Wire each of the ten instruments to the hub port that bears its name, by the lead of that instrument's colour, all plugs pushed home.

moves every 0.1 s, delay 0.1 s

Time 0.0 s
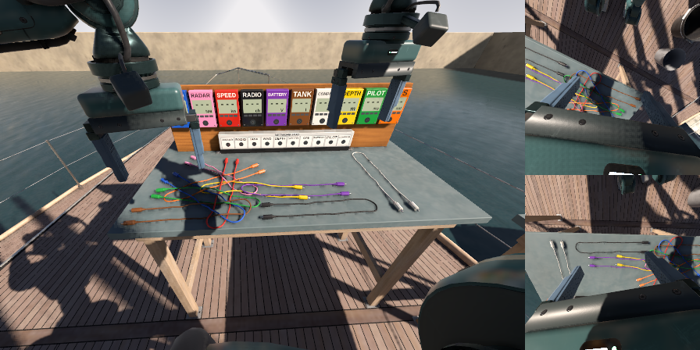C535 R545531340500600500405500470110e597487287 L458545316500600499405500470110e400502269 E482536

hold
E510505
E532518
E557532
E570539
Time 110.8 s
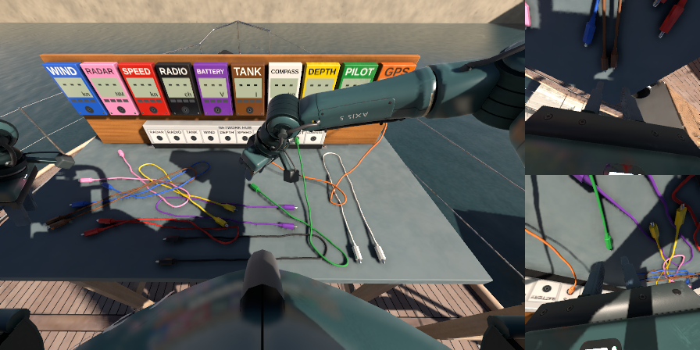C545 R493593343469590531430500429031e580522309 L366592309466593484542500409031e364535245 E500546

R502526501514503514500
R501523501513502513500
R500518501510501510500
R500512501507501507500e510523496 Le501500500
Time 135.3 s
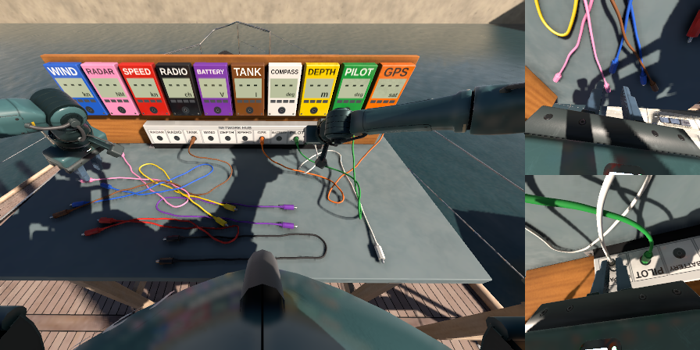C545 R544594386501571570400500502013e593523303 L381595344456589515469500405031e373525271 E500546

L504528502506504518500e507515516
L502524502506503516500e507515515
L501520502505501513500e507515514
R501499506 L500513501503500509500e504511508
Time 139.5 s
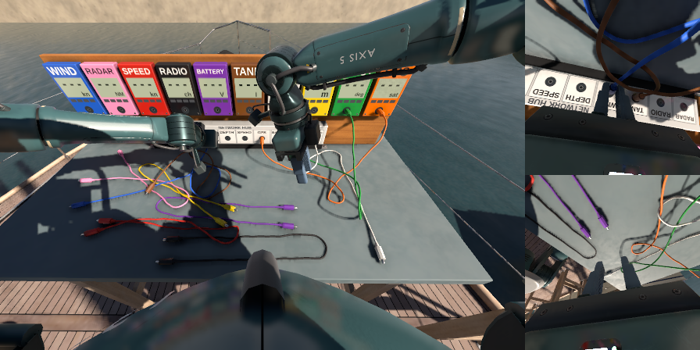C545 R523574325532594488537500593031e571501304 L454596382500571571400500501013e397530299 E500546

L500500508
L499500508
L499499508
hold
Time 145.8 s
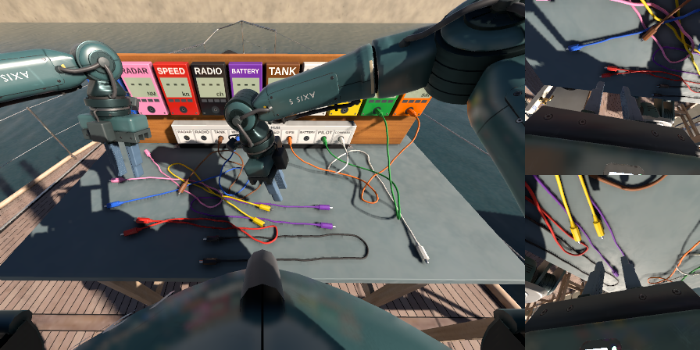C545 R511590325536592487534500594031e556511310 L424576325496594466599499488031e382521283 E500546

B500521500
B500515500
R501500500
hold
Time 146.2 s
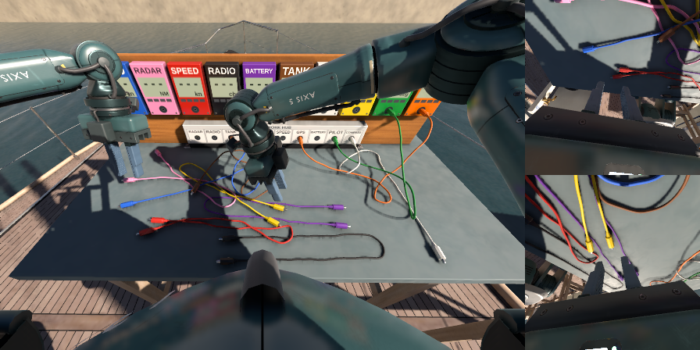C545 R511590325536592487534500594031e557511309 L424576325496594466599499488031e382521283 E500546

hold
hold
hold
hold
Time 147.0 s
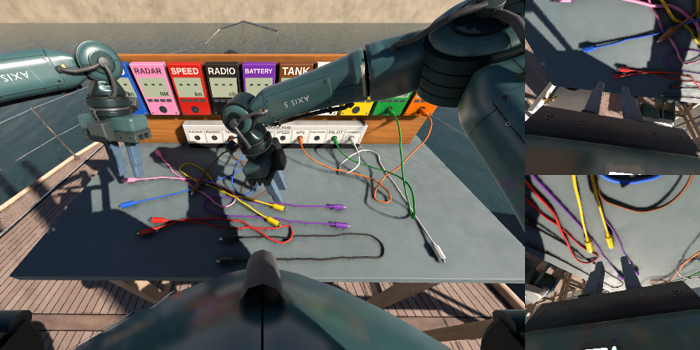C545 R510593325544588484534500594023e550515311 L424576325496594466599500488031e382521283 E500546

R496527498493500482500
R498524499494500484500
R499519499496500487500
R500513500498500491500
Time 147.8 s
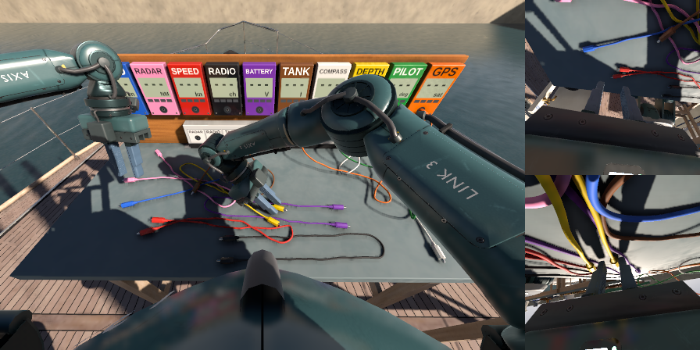C545 R509604325567570475535499594023e531531310 L424576326496594466599500488031e382521283 E500546

R501506500
R501507500
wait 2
R501504500
R501502500499499502477
R501502500
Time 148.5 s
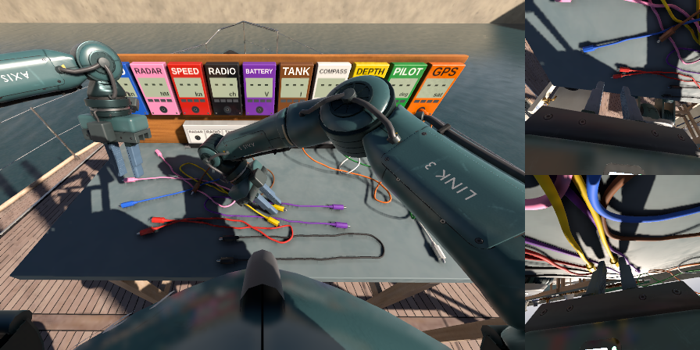C545 R509604325567570476535499594020e531531310 L424576325496594466599500488031e382521283 E500546

hold
hold
hold
hold
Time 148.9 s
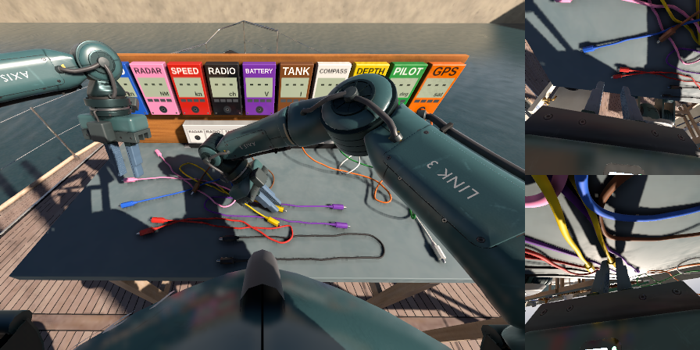C545 R509604325567570476534499594013e531530310 L424576325496594466599500488031e382521283 E500546

hold
R499493499500499503500
R499481502500496505500
R499464512502488509500
R498454523503479512500
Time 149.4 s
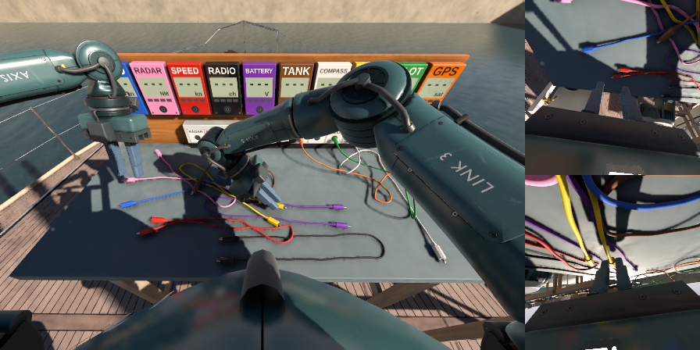C545 R509597327564575482527500596013e535523310 L424576325496594466599500488031e382521283 E500546

R496457533502470514500
R495468540500463513500
R495478544499459511500
R494485544499458508500e518486498
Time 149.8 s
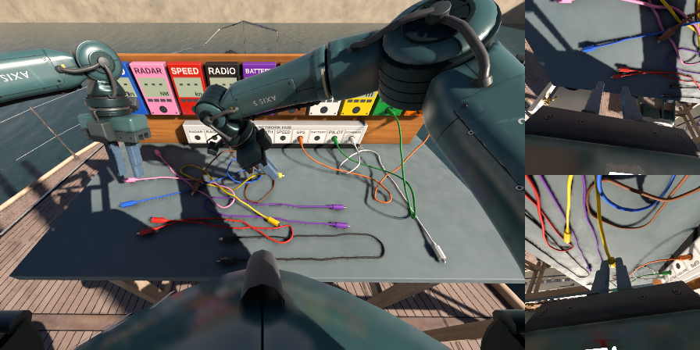C545 R507582342551585511478501598013e544511309 L424576325496594466599500488031e382521283 E500546

R494493542500457504500e514492499
R494499540501456499500e513496500
R495506537504456496500
R495509534508457494500
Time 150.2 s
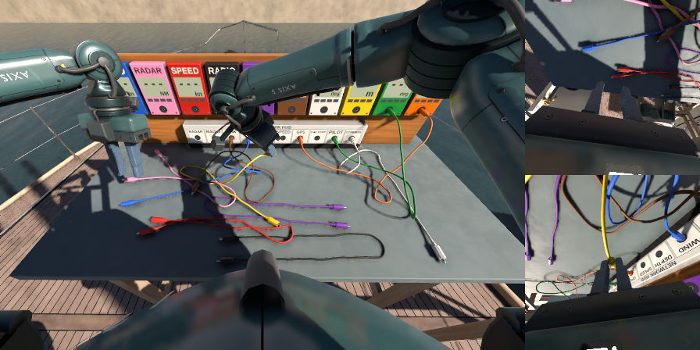C545 R505581359535585539425500566013e550509309 L424576325496594466599500488031e382521283 E500546

R494515532512458494500
R494518532514460495500
R495522533513467497500
R497523531510474498500e515520506
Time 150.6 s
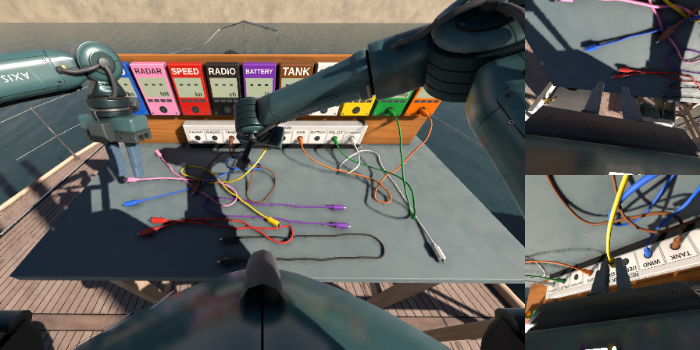C545 R503588372511574566401500517013e556512310 L424576325496594466599500488031e382521283 E500546

R498519525507484499500e513524506
R500513517503492500500e508520505
R500505509
R500501503
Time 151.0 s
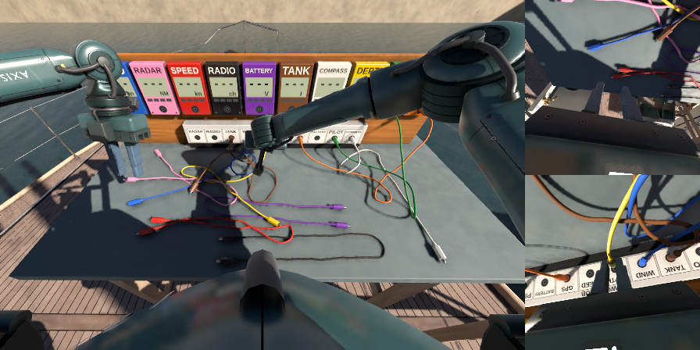C545 R502594380501570572400500501013e559519312 L424576325496594466599500488031e382521283 E500546

hold
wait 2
R501500504
R501499507500501500500
R501499509
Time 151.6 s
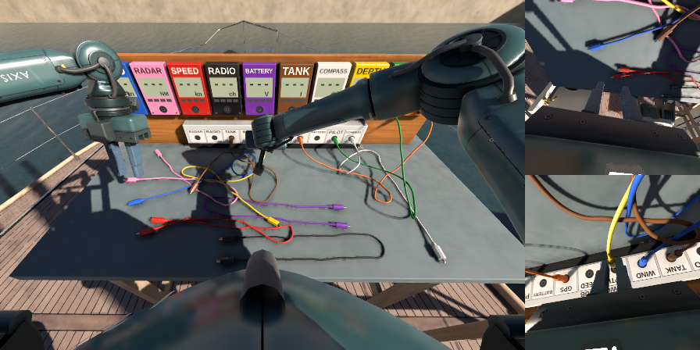C545 R502594381501570571400500501013e559519312 L424576325496594466599500488031e382521283 E500546

R500500508
R500500508
R500500508
R500499508
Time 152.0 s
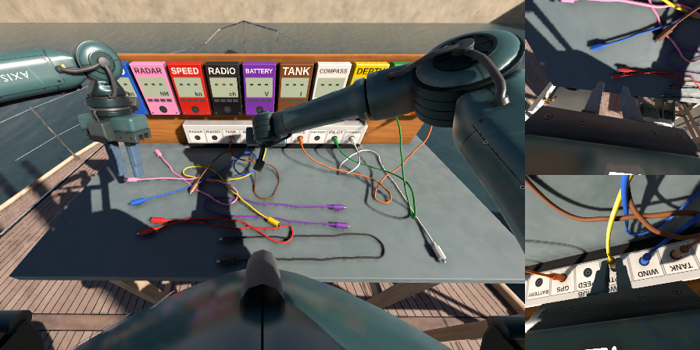C545 R502594385501570571400500502013e558520312 L424576325496594466599500488031e382521283 E500546

R500500508
hold
hold
hold
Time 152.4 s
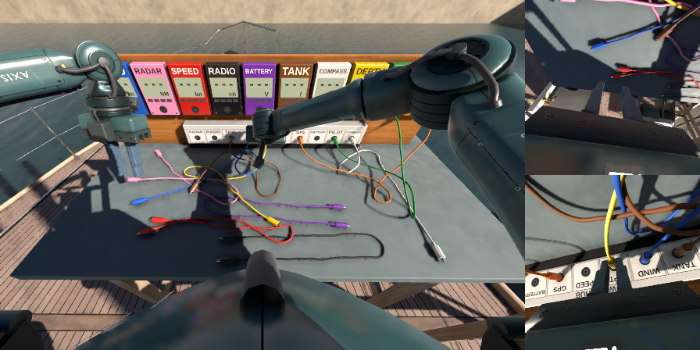C545 R502594386502570571400500502013e557521313 L424576326496594466599500488031e382521283 E500546

R500499507
R500499510
R500499512
R501499513
R501498513
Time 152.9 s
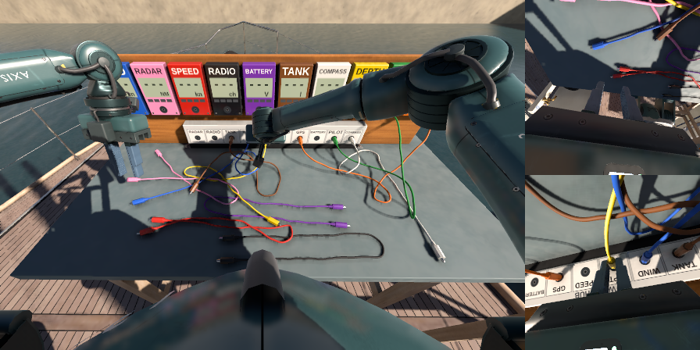C545 R502594387502571570400500502013e557522313 L424575326496594466599500488031e382521284 E500546

hold
hold
hold
R501499506
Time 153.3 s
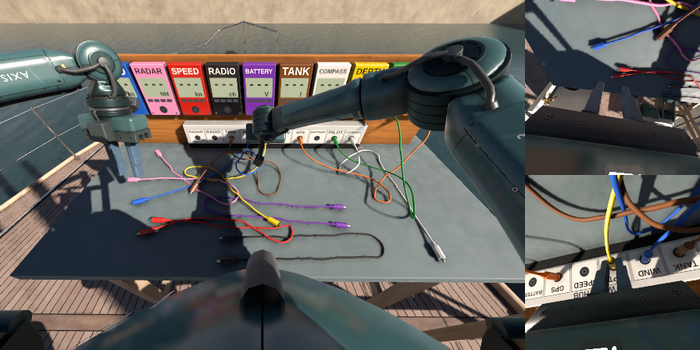C545 R502593388502572570400500502013e557522313 L424576326496594466599500488031e382521284 E500546

R501500502503500500518
R501500501
hold
hold
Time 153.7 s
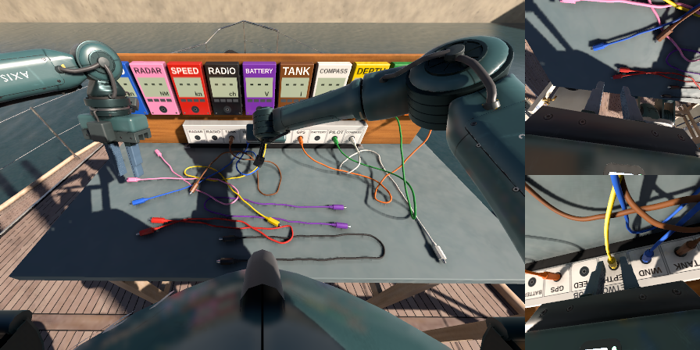C545 R502593387502570571400500502031e557521312 L424576325496594466599500488031e382521283 E500546

R500499499 L501501501
R500491496 L507505505500501501500
R502481490499502500500 L517509511500502501500
R511468480496507501500 L532516521499505500500
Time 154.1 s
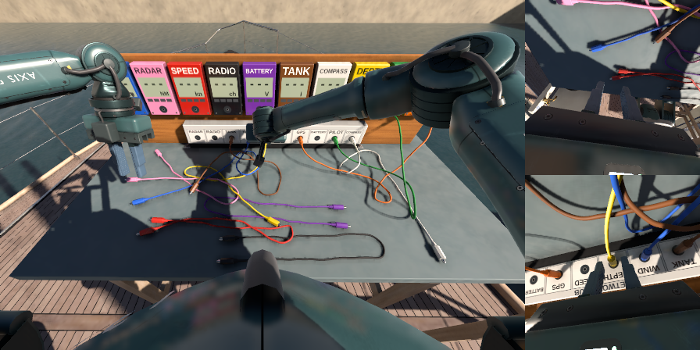C545 R503588384503571571400500504031e559519312 L429578329495594466599500486031e385521286 E500546

R523462471491514501500 L543522529499506500500
R538464468486521502500 L544526530498506500500
R549472469482526504500 L537525525498506500500
R556478470481528506500 L525521517499504500500
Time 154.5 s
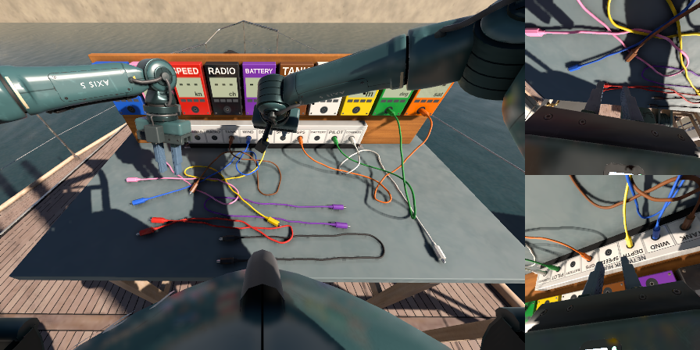C545 R516576373516581556404499529031e568507307 L444587339492593463598500478031e401525301 E500546

R558482470482529507500e536487485 L516514511500502500500
R559487467484530508500e539490483 L507507505
R559491464487531508500e542493480
R559495462491532507500
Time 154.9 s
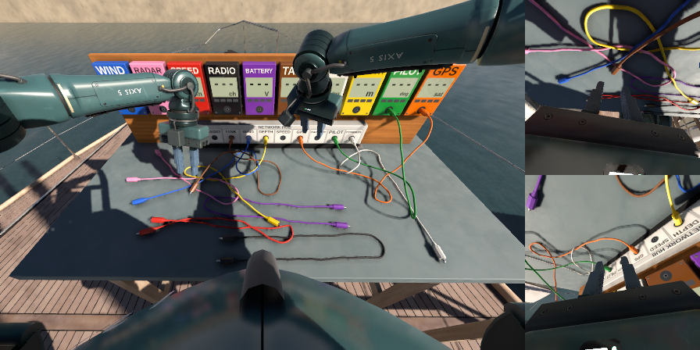C545 R540570359523593528425499566031e585503300 L448591341491593463597500476031e406527304 E500546

R559498461494531506500
R559500460496531504500
R559501459497530502500
R559503458498530501500
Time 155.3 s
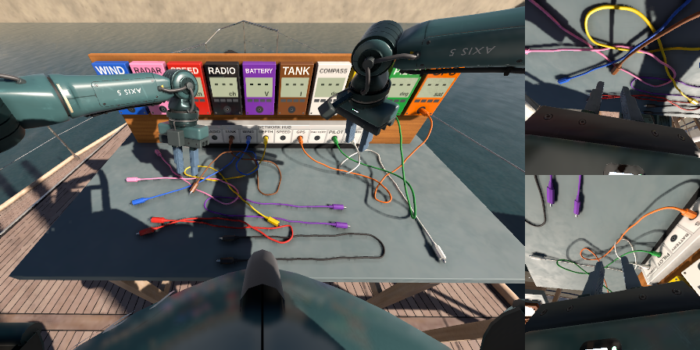C545 R564570343525596512459499591031e604504288 L448591341491593463597500476031e405527304 E500546

R558504459500529499500e543517462
R551506464500526497500
R542508470500521496500
R528509480500515495500
